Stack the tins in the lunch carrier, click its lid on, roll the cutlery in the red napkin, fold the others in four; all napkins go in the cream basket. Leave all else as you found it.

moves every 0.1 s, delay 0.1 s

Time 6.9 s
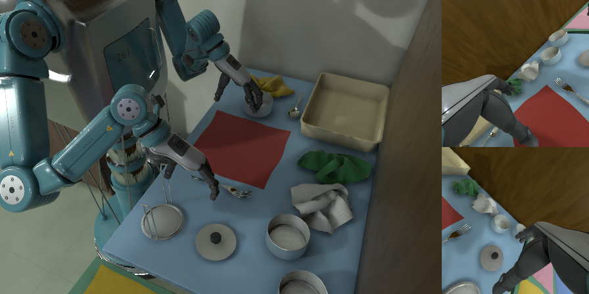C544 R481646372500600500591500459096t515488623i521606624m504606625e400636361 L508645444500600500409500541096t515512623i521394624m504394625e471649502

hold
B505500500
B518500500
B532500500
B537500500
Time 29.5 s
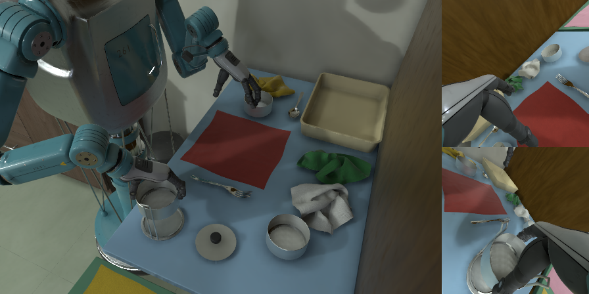C544 R460668380502600503599497510096t515487622i521601625m504599626e364635375 L507645449500600500409500541096t515512623i521394624m504394625e470649507

R500521500
R500521500
R500520500
R500518500e498505509
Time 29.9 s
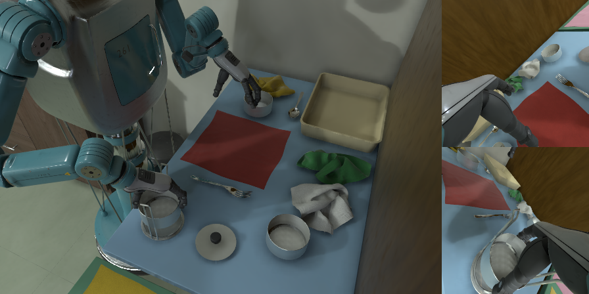C544 R460676380502600503599497510096t515487622i521601625m504599626e364636377 L507645449500600500409500541096t515512623i521394624m504394625e470649507

R500513500e499505508
R500508500
R500504500
Ri501490503
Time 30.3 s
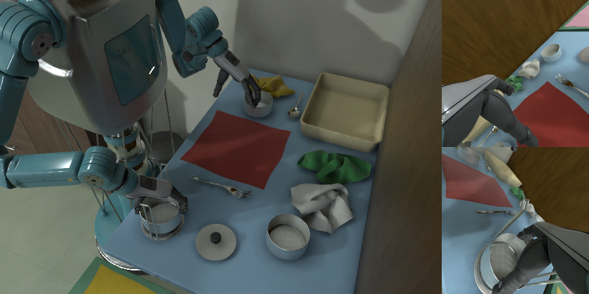C544 R460682380503600503599497510096t515487622i521601625m504599626e363638380 L507645449500600500409500541096t515512623i521394624m504394625e470649508

hold
hold
R500500500i499487503
R500502500
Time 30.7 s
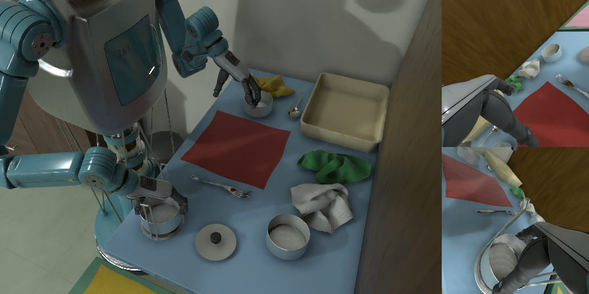C544 R460682380503600503599497510096t515486622i522603625m504599626e363638380 L507645449500600500409500541096t515512623i521394624m504394625e470649508

R499504500
R499504500
R500504500
R500504500
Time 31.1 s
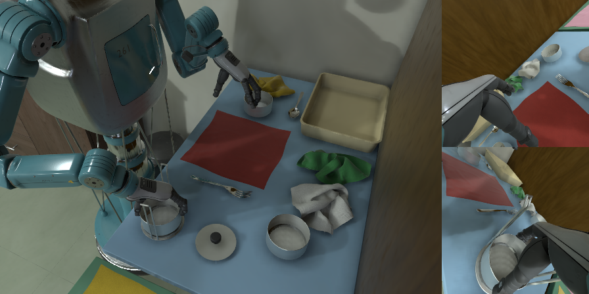C544 R459684380503600503599497510096t515486622i522602625m504598626e363638381 L507645449500600500409500541096t515512623i521394624m504394625e470649508

R500504500
R500505501
R500505501
R500499500
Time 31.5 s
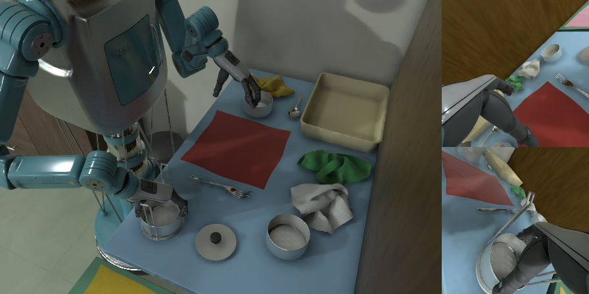C544 R460684380503600503599497510096t515486622i521602625m504598626e363638381 L507645449500600500409500541096t515512623i521394624m504394625e470649508

hold
R500500499500500500500t500511503
hold
hold
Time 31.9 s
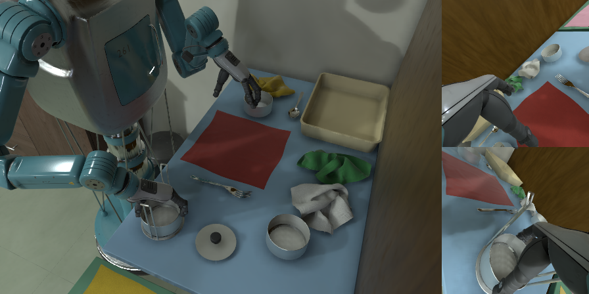C544 R460684380503600503599497510096t515485621i521601626m504598626e363638381 L507645449500600500409500541096t515512623i521394624m504394625e470649508

hold
R500501501t500514503i499489502m500490500
R500502501t500510502i499492502m500493500
Rt500503501i500497501m500497500
R500502500t500498499i501500500m500499500
Rt500497498i500499500m500501500
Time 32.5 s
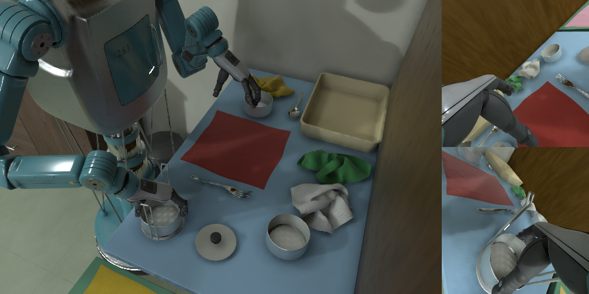C544 R459684380503600503599497510096t515484621i521603625m504599626e363638381 L507645449500600500409500541096t515512623i521394624m504394625e470649508

Rt500498499i500501500
Rt499498498i500502499m500503500
Rt500496497i500508496m500507499
R499502500t500491495i500516491m500518493
Rt499493496i500519489
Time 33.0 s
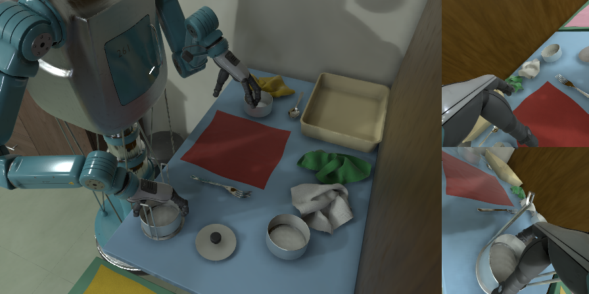C544 R460685380503600503599497510096t515479618i521605624m504604625e363638381 L507645449500600500409500541096t515512623i521394624m504394625e470649508

Rt500497498i500515490m500511494
Rt500502500i500503497
Ri500497501
Rt500502501
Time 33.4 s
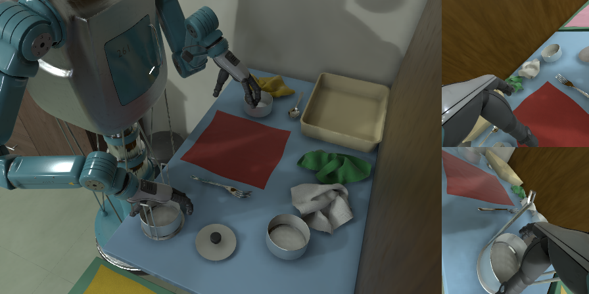C544 R459685380503600503599497510096t515474615i521622614m504617619e363638381 L507645449500600500409500541096t515512623i521394624m504394625e470649508

hold
hold
hold
R500495500
R500489500t500499499i500501500m500502499
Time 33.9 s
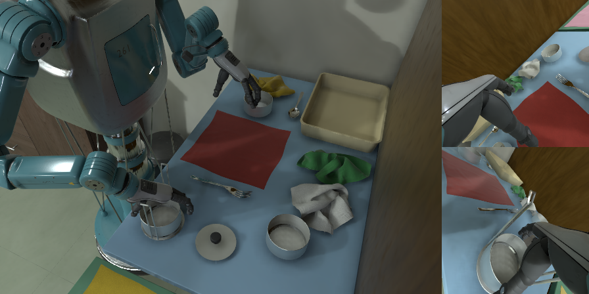C544 R459684380503600503599497510096t515476616i521618616m504618618e363638381 L507645449500600500409500541096t515512623i521394624m504394625e470649508

R501480500499500501500
R501472500498500502500t500498499i500502499m500502499
R503467499498501502500m500501499
R506465499499502501500t500498499m500501499
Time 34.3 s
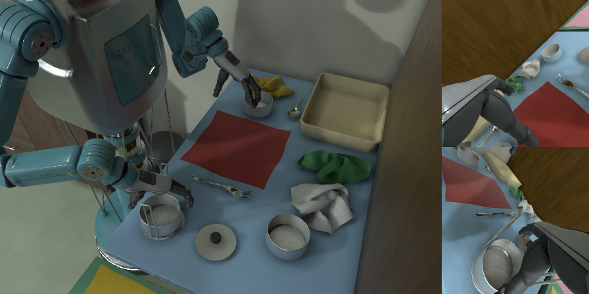C544 R460673380501600501600499509096t515474615i521619616m504620617e365637377 L507645449500600500409500541096t515512623i521394624m504394625e470649508

R510464499500503501500
R513463498500504500500i500501499m500501499
R515464497500504500500
R518468497500504500500t500499499i500501499m500501499
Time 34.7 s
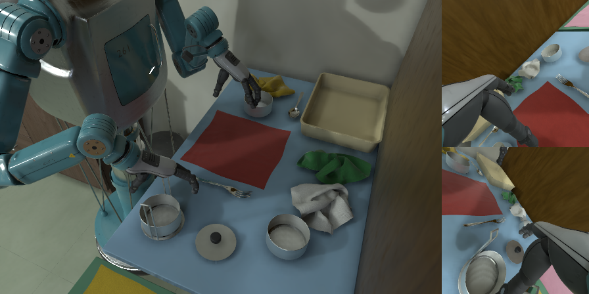C544 R464659379501600500600499505096t515473615i521620615m504621616e371636372 L507645449500600500409500541096t515512623i521394624m504394625e470649508

R525477496500505500500e538504492
R533487494500506500500t500499499m500501499
R540495493500506500500i500501500
R544500492500507500500t500498499i500501499
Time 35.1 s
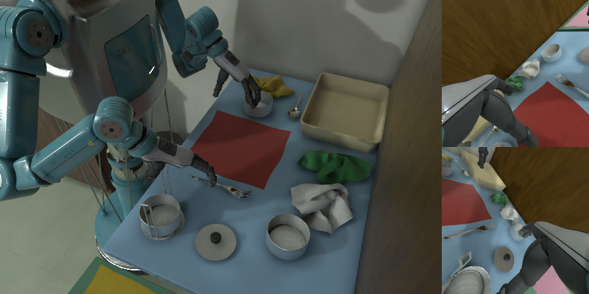C544 R478651377500600500600500496096t515473614i521621614m504622615e392637367 L507645449500600500409500541096t515512623i521394624m504394625e470649508

R545502492500507500500m500501500
R545503493500506499500
R545505493500506499500
R544508492500506499500
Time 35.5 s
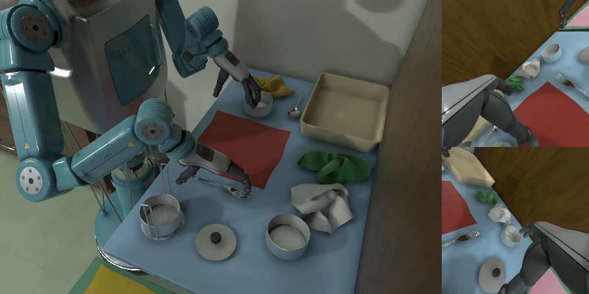C544 R495652374500600501599500487096t515471613i522622614m504623615e406638369 L507645449500600500409500541096t515512623i521394624m504394625e470649508

R542513492499506499500
R541518492499506499500
R540521492500506499500
R540522492500505499500
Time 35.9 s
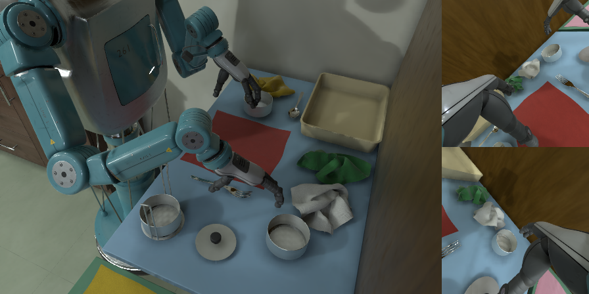C544 R514657370500600501598500478096t515471613i522622613m504623615e421636373 L507645449500600500409500541096t515512623i521394624m504394625e470649508

R540523492499505499500
R539522492499506499500
R536522492500505499500
R532523493500504499500
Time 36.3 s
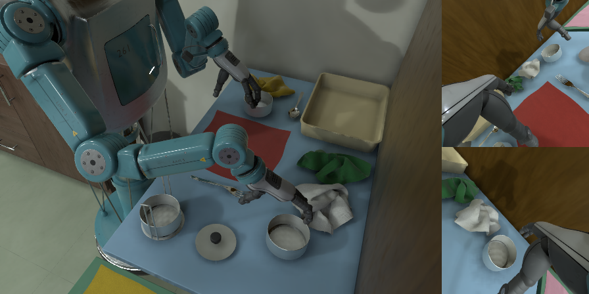C544 R530666367500600500596500470096t515471613i522622613m504623615e435632379 L507645449500600500409500541096t515512623i521394624m504394625e470649508

R523523494499503499500
R513521496
R506517498500501499500
R502512499
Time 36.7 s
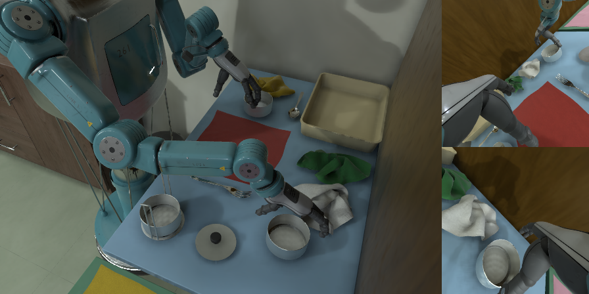C544 R539675365500600500595500467096t515471613i522622613m504623615e444627383 L507645449500600500409500541096t515512623i521394624m504394625e470649508

hold
hold
hold
R500505500i500501499m500499500
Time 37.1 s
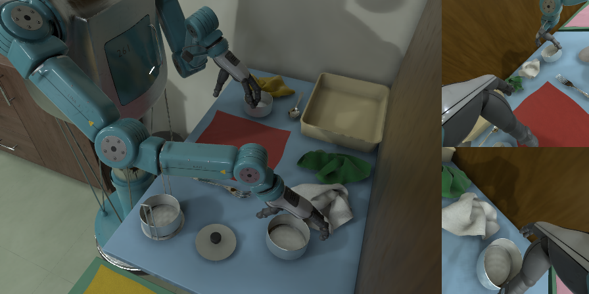C544 R539677365501600500594500467096t515471613i522622613m504623615e445627384 L507645449500600500409500541096t515512623i521394624m504394625e470649508

R500510500t500502501i500499501m500498501
R500515500i499500500
R500518500t501506504i499497502m500497501
R500516500499500500500t501502501i500498502m500499501
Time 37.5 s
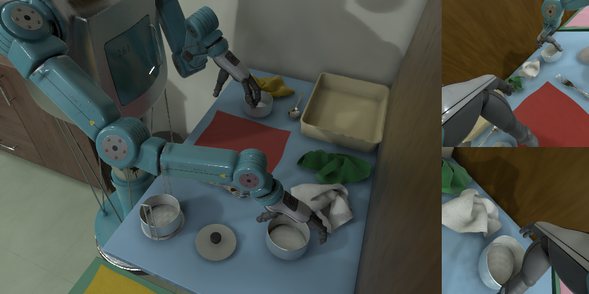C544 R539683365501600500594500467096t515474615i521621614m504621616e446627386 L507645449500600500409500541096t515512623i521394624m504394625e470649508

R500512500t500504502i500498501m500499500
R500506500t500499500i500500501m500500501
R500502500t500502501i500498501m500499501
Rt500507503i500495503m500497501
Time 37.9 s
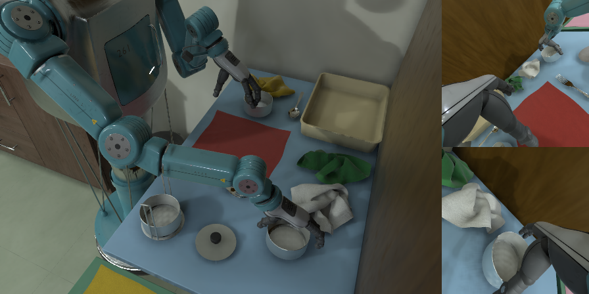C544 R539686365501600499594499467096t515476616i521620615m504620617e446627387 L507645449500600500409500541096t515512623i521394624m504394625e470649508

Rt500498499i500499500m500500501
Rt500499500i500499501m500498502
Rt500500501i500498502m500497503
Rt500503502m500495504
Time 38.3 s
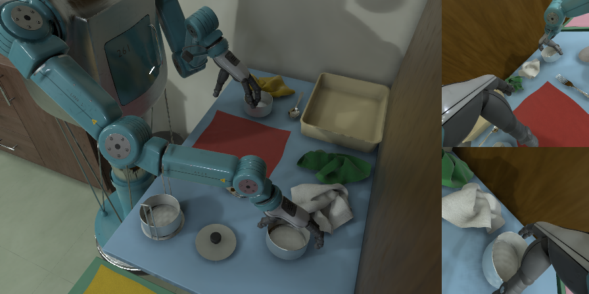C544 R539686365501600499594499467096t515477617i521617617m504618618e446627387 L507645449500600500409500541096t515512623i521394624m504394625e470649508

Rt500504502i500496503m500495503
Rt500503502i500495503m500494503
Ri500495503m500494503
Rt500502501i500494503m500495503
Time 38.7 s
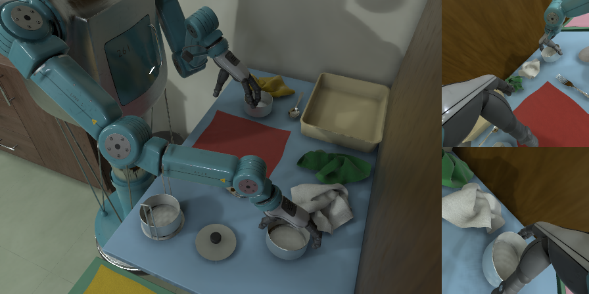C544 R539686365501600499594499467096t515481619i521612620m504612622e446627387 L507645449500600500409500541096t515512623i521394624m504394625e470649508

Rt500503501i500495503m500495502
Rt500506503i500495502m500495501
Ri500495502m500495500
Rt500505502i500500499m500496500
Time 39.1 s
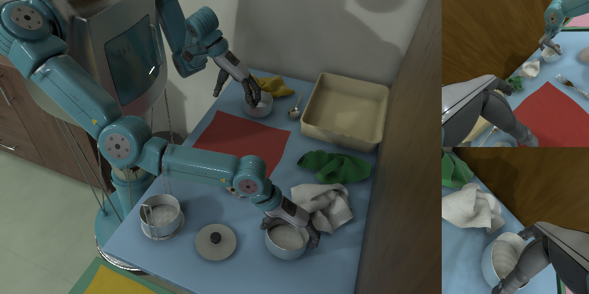C544 R539686365501600499594499467096t515484621i521607624m504605625e446627387 L507645449500600500409500541096t515512623i521394624m504394625e470649508

Rt500500499i500502499m500494500
Rm500494500
Rt500506502i500499501m500497501
Rt500515505i500493502m500497501
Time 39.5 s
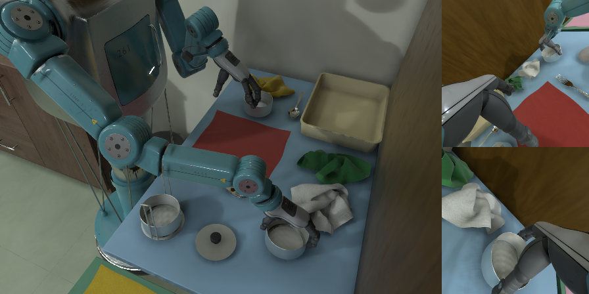C544 R539686365501600499594499467096t515484621i521608623m504600625e446627387 L507645449500600500409500541096t515512623i521394624m504394625e470649508

Rt500522506i500489503m500496501
Rt500521505i500490503m500493501
Ri500492502m500491500
hold
hold
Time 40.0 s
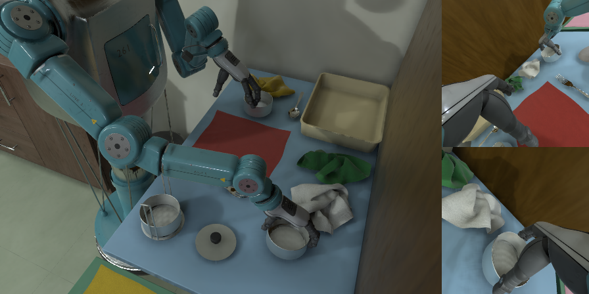C544 R539686365500600500594500467096t515487623i521605624m504603625e446627386 L507645449500600500409500541096t515512623i521394624m504394625e470649508

R500501500m500491501
R500499500
R500495500500500500500
R499489500
R497482500
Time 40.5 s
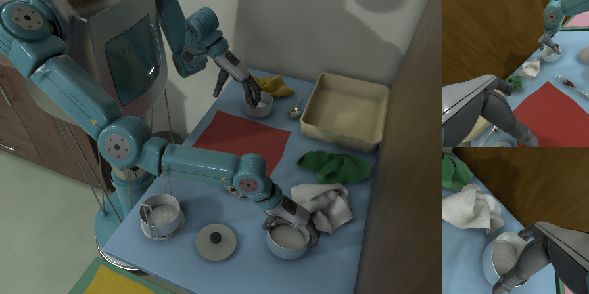C544 R539684365500600500594500467096t515488623i521605624m504603625e446627386 L507645449500600500409500541096t515512623i521394624m504394625e470649508

R494476501
R492471502
R489469502500499501500t500517504i499491503m501490501
R484470502501498501500
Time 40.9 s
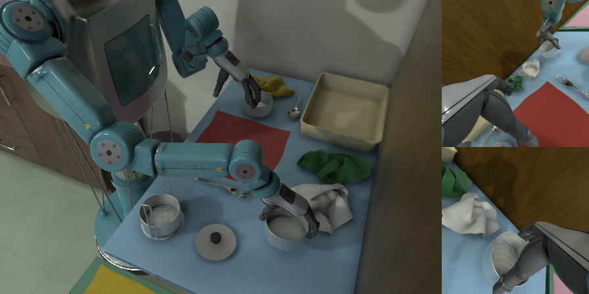C544 R536672365500600499595500467096t515488623i521605624m504603625e441630383 L507645449500600500409500541096t515512623i521394624m504394625e470649508

R479471502501497500500
R472473503500496500500
R466476504500495500500
R462478504500494501500
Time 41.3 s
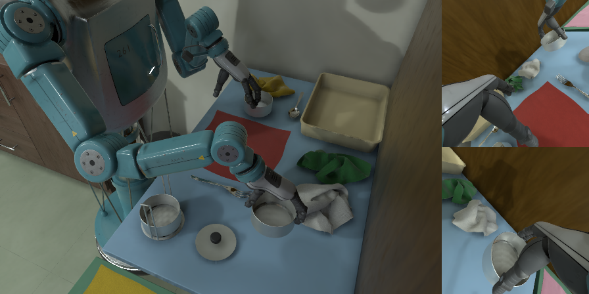C544 R526662366500600500596500472096t515487623i521606624m504603626e435632379 L507645449500600500409500541096t515512623i521394624m504394625e470649508

R461478503500493501500
R460477503501493501500
R460477504501493500500
R460478504500493500500
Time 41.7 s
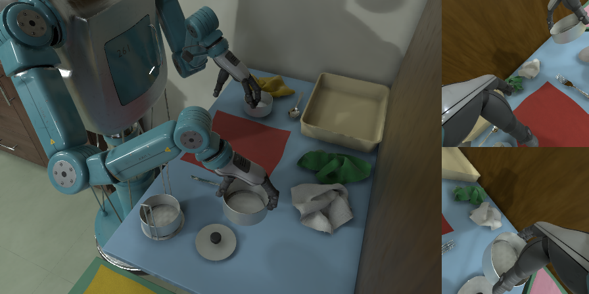C544 R509652368500600500598500481096t515487623i521606624m504603626e422635372 L507645449500600500409500541096t515512623i521394624m504394625e470649508

R460479504500493501500
R460481505501493501500
R461485506501493501500
R461491508500493501500
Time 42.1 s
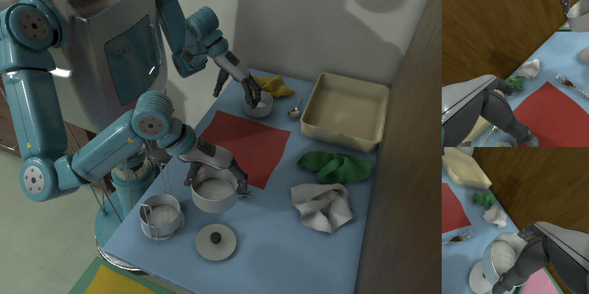C544 R490643370500600500600500493096t515487623i521606624m504603626e407635366 L507645449500600500409500541096t515512623i521394624m504394625e470649508

R462495510500493501500
R462499511501493500500
R462501512501493500500
R463502512501494501500
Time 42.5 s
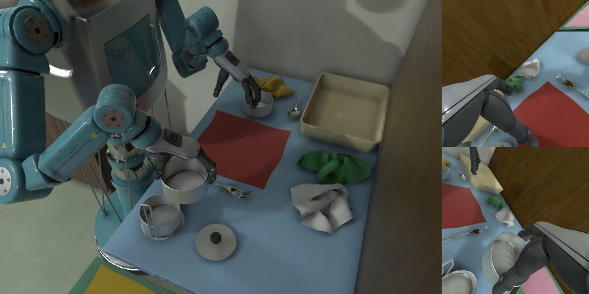C544 R474642375501600500600499503096t515487623i521606624m504603626e391635365 L507645449500600500409500541096t515512623i521394624m504394625e470649508

R466502511500494501500
R472503509500495501500
R478503507
R487502505501499500500
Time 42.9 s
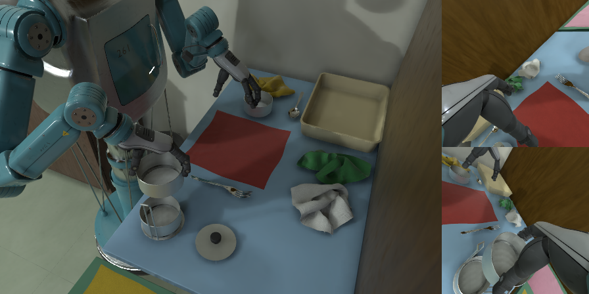C544 R462643379500600499600500509096t515487623i521606624m504603626e381634366 L507645449500600500409500541096t515512623i521394624m504394625e470649508

R493502503t499518503i498489502m502490500
hold
hold
hold
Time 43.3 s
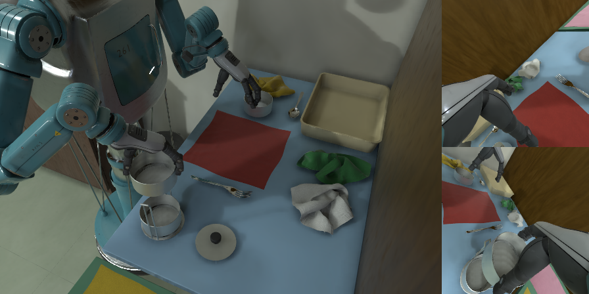C544 R459643380500600500600500510096t514489623i521604624m504602625e376635368 L507645449500600500409500541096t515512623i521394624m504394625e470649508

hold
hold
R499502500499500500500
R498504500498500499500
R498505500
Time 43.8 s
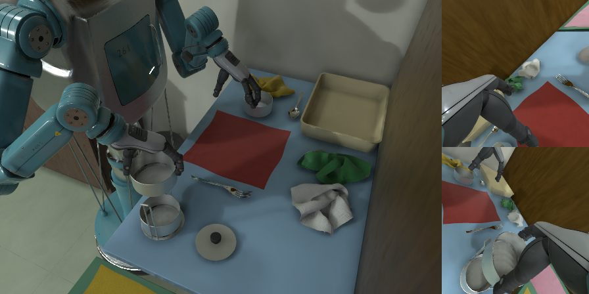C544 R459644380500600500600500510096t514489623i521604624m504603625e376635368 L507645449500600500409500541096t515512623i521394624m504394625e470649508

R499505500499500499500
R499505500
R499505500
R500505500500500499500
